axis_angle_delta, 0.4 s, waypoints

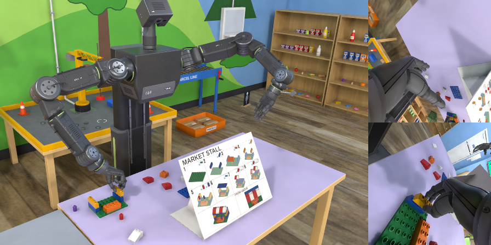R 269 -337 55, 28 1 -96, 10 99 4, 10, tips 12 28 104, 21 49 105, 6 51 105, -8 33 49, -15 29 50. L 496 309 301, 2 -80 -60, 53 -50 69, 81, tips 13 10 103, 18 -89 104, 3 -90 105, -11 -90 102, -24 -88 86. Base. Camera 1355 -1003 865, -67 64 -37, 68 73 3

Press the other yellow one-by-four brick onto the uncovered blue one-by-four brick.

right position: -0.1 0.1 -0.5; rotation: 0.58 -0.12 -0.80 1.9; gripper: 0.0; thumb: 0.4 2.9 -1.3; index: -0.4 -1.5 -0.7; middle: -0.2 -1.4 -0.6; ring: 0.0 0.0 0.0; little: 0.1 0.0 0.0
left position: 0.0 0.0 0.0; index: 0.0 0.0 0.0; middle: 0.0 0.0 0.0
